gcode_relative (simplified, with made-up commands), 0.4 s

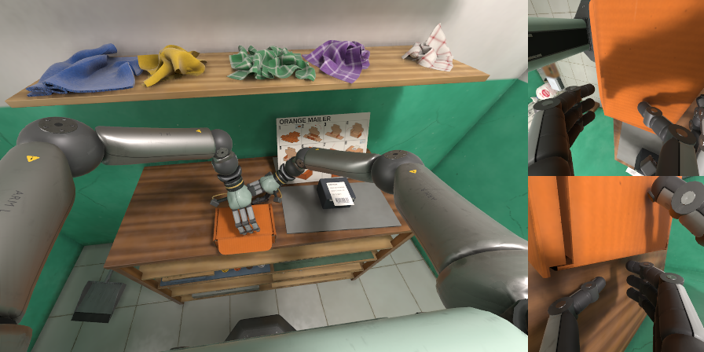R 604 -11 839, -12 76 -64, -9 64 77, 31, tips 0 -25 145, 23 23 147, 0 23 147, -23 23 146. L 467 -2 905, -38 -25 -89, 93 -7 -37, 63, tips 0 42 145, 23 -39 146, 0 -39 146, -23 -39 146. Base. Head -7 48. Camera 134 -9 1510, 66 -8 -74, -12 -99 0

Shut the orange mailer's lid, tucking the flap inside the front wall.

T1 G91 G1 X0.0 Y0.0 Z0.0 A0.0 B0.0 C0.0 S30.4
T2 G91 G1 X1.2 Y-0.7 Z0.6 A-0.5 B5.1 C-1.7 S67.8
